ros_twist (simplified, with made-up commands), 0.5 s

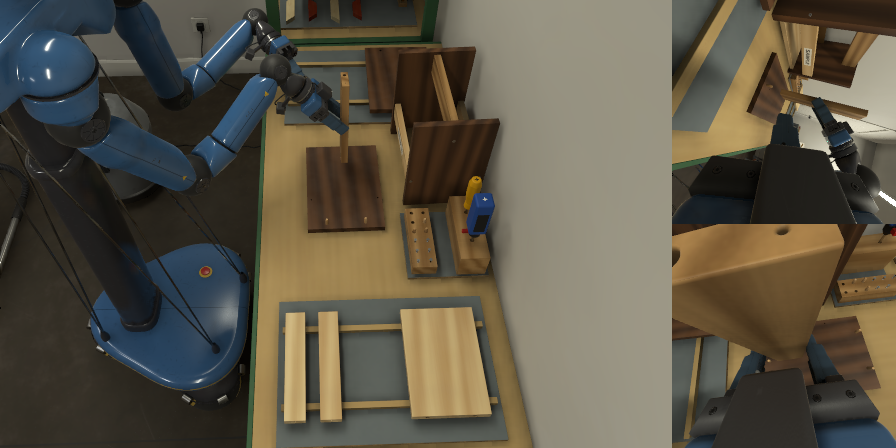R 567 114 182, 70 -3 -71, 4 -100 8, 58. L 459 319 144, 58 -74 -34, 21 -27 94, 0. Base. Camera 526 -1026 1278, 1 59 -80, 100 -2 0

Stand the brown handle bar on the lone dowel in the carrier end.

right_twist: {linear: {x: -0.009, y: 0.048, z: -0.021}, angular: {x: 0.12, y: 0.00, z: -0.02}}
right_gripper: {position: 0.048}
left_twist: {linear: {x: 0.000, y: 0.000, z: 0.000}, angular: {x: 0.00, y: 0.00, z: 0.00}}
left_gripper: {position: 0.000}
cmd_vel: {linear: {x: 0.000, y: 0.000}, angular: {z: 0.000}}
